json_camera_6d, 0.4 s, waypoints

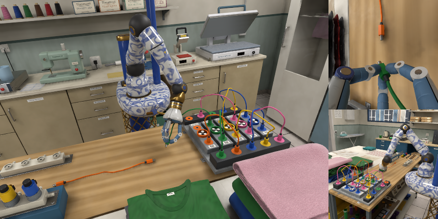R 17 142 880, -22 96 -17, 34 24 91, 9, tips 0 -13 142, 12 6 143, -11 6 143. Base. Camera 612, -7 -87 -48
{"arm": {"position": [0.017, 0.142, 0.880], "rotation": [-0.912, -0.144, 0.384, 0.345, 0.236, 0.909], "gripper": 0.009, "thumb": [0.000, -0.013, 0.142], "index": [0.012, 0.006, 0.143], "middle": [-0.011, 0.006, 0.143]}, "base": [0.000, 0.000, 0.000]}

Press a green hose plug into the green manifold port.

{"arm": {"position": [0.026, 0.114, 0.880], "rotation": [-0.725, -0.205, 0.657, 0.675, -0.026, 0.737], "gripper": 0.025, "thumb": [0.000, 0.011, 0.126], "index": [-0.021, -0.012, 0.113], "middle": [0.023, -0.011, 0.112]}, "base": [0.000, 0.000, 0.000]}
